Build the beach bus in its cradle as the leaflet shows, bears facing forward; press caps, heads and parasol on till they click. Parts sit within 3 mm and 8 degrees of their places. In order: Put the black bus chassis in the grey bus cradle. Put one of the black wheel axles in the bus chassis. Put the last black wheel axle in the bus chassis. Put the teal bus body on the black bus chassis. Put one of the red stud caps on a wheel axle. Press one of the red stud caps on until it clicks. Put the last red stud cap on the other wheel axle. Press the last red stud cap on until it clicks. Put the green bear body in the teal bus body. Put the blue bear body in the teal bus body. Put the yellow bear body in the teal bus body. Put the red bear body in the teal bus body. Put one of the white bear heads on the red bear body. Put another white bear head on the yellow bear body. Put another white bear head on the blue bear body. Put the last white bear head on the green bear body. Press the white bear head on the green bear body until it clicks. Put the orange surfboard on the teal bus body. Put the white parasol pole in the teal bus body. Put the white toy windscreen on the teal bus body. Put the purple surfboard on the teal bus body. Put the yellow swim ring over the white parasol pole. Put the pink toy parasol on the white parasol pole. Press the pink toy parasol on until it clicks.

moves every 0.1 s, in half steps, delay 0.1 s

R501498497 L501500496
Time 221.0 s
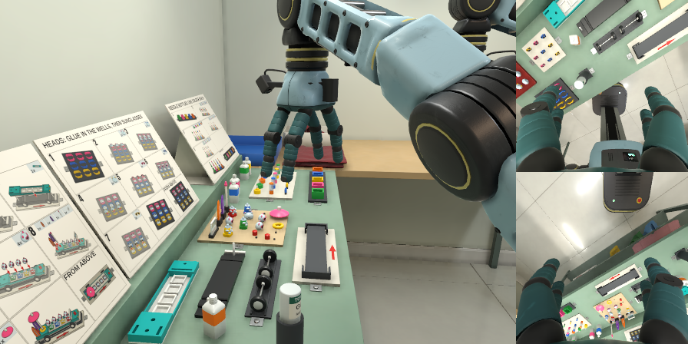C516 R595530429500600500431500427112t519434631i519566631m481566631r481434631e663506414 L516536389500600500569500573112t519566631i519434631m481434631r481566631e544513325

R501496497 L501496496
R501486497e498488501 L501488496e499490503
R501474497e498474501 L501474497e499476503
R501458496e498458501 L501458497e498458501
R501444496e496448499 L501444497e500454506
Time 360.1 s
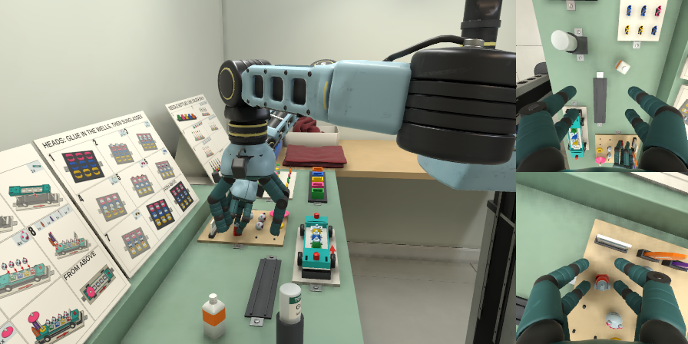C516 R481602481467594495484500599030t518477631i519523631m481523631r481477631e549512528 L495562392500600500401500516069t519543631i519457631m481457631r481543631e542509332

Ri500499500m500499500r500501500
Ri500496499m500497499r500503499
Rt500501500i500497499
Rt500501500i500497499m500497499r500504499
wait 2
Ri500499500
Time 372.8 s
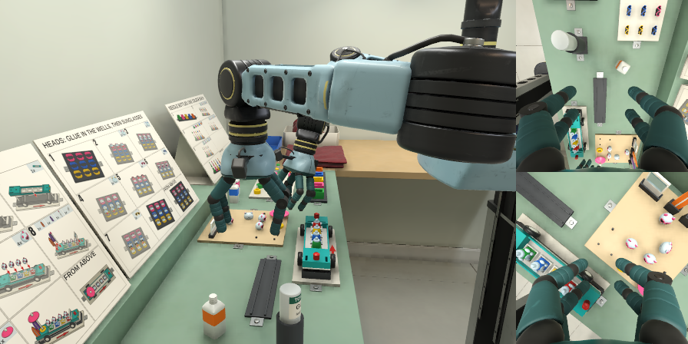C516 R518588483471595486458501591036t518474631i519526631m481526631r481474631e569503550 L495562392500600500401500516069t519543631i519457631m481457631r481543631e542509332

R472498529499548504500
R472498529499546504500
R472500529500546506500
R472500529500546506500
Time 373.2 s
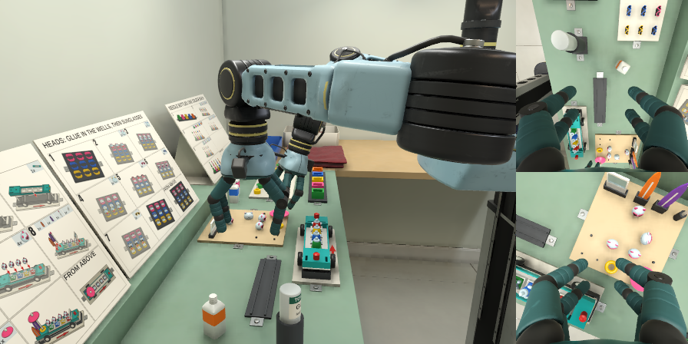C516 R513588488466594493481501598036t518474631i519526631m481526631r481474631e568503550 L495562392500600500401500516069t519543631i519457631m481457631r481543631e542509332

R472500529500546506500
R472498529501546504500
R472498527501546504500
R470498530502548506500e481498483
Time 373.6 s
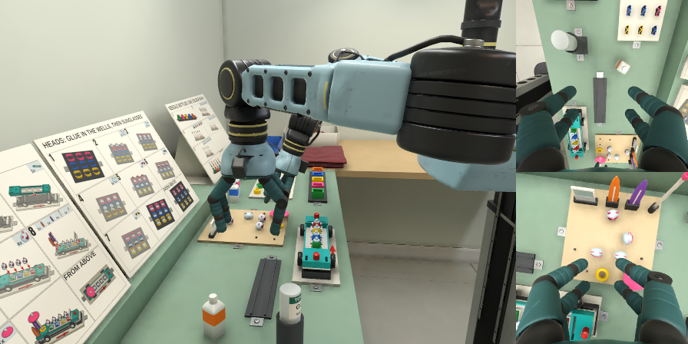C516 R508588493463593503508500600036t518474631i519526631m481526631r481474631e567504549 L495562392500600500401500516069t519543631i519457631m481457631r481543631e542509332

R470500530502548506500
R472500529502548506500
R472500527502546506500
R473502527502546506500
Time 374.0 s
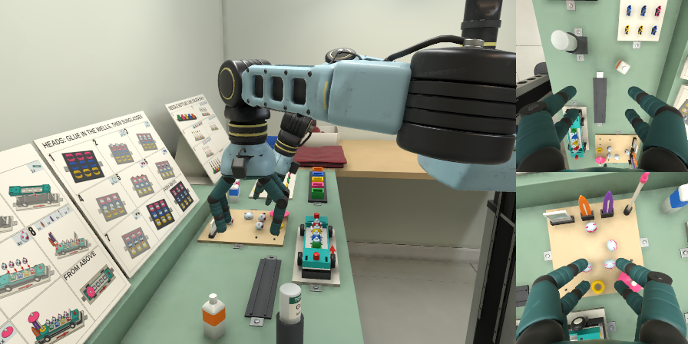C516 R503588498463592514535500594036t518474631i519526631m481526631r481474631e563504546 L495562392500600500401500516069t519543631i519457631m481457631r481543631e542509332

R473504527504546505500
R475506524504546505500
R475510524503546503500
R476512521503546503500
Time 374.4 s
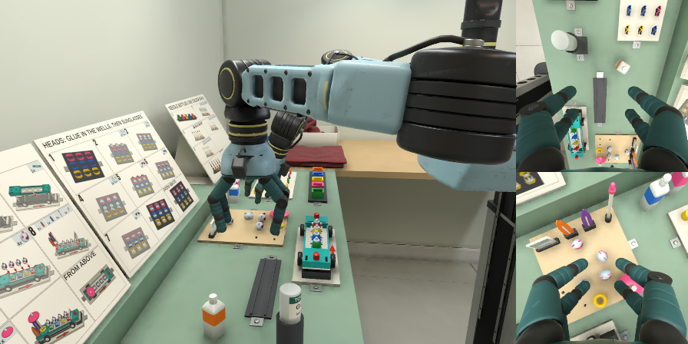C516 R497589503467591526562500579036t518474631i519526631m481526631r481474631e560506542 L495562392500600500401500516069t519543631i519457631m481457631r481543631e542509332

R478516521503548503500
R480520520504548505500
R480522520504546505500e469518462
R483524517504544505500
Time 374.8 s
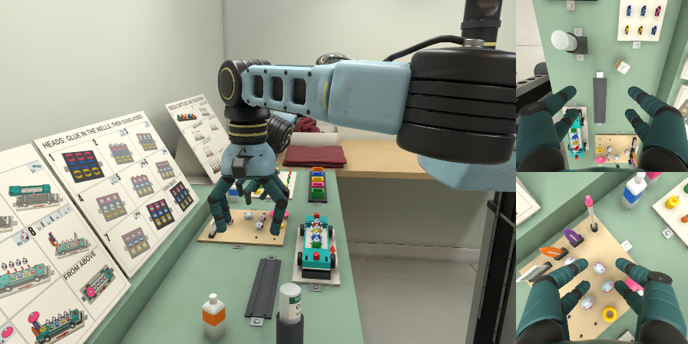C516 R493592507474590536581500559036t518474631i519526631m481526631r481474631e555509537 L495562392500600500401500516069t519543631i519457631m481457631r481543631e542509332

R485524516505540502500
R490520512503532503500
R493516509503524501500
hold
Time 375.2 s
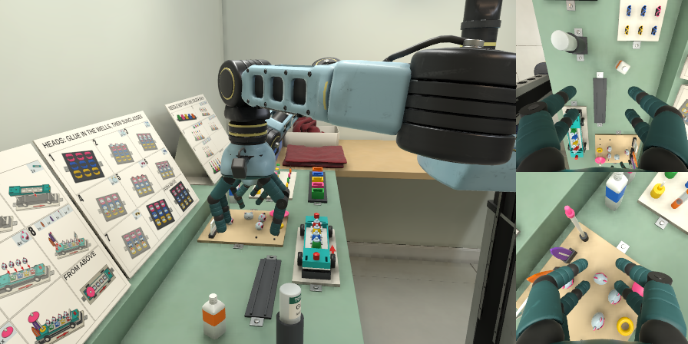C516 R491596509481589542591500542036t518474631i519526631m481526631r481474631e551512532 L495562392500600500401500516069t519543631i519457631m481457631r481543631e542509332

R499504503
hold
hold
hold
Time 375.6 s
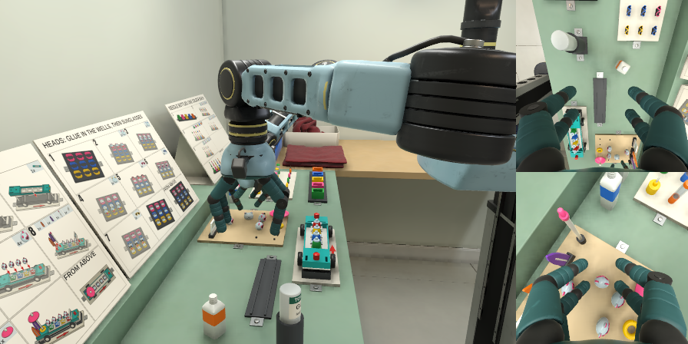C516 R491597509482588543592500538036t518474631i519526631m481526631r481474631e551513531 L495562392500600500401500516069t519543631i519457631m481457631r481543631e542509332

R503514501501502502500
R501528502
R501538502
R501536502
R503526501
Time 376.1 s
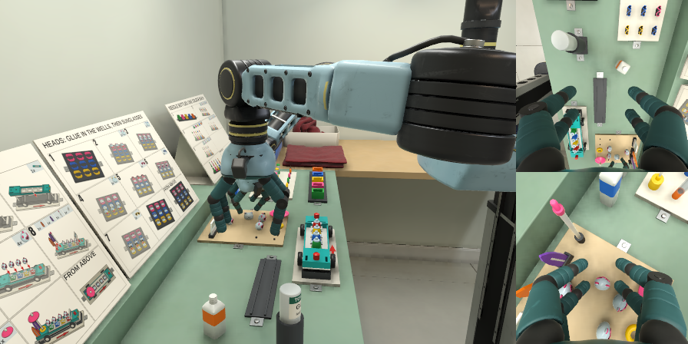C516 R490601509482588544593500538036t518474631i519526631m481526631r481474631e550516530 L495562392500600500401500516069t519543631i519457631m481457631r481543631e542509332

hold
hold
Rt500505500i500495500m500495500r500505500
Rt500509500
